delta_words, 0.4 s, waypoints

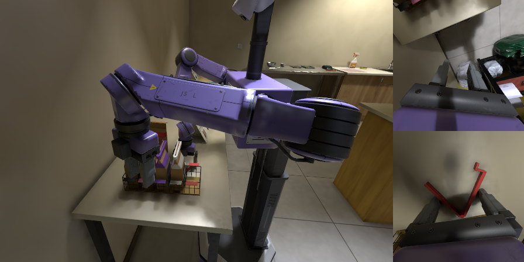R -49 607 759, -2 100 -9, 99 0 -15, 94. L -128 303 337, -1 100 0, 81 0 -58, 44. Base. Camera 1440, 1 47 88, 100 -2 0

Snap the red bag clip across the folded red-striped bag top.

R right 0 close 40 L right 0 B500500500
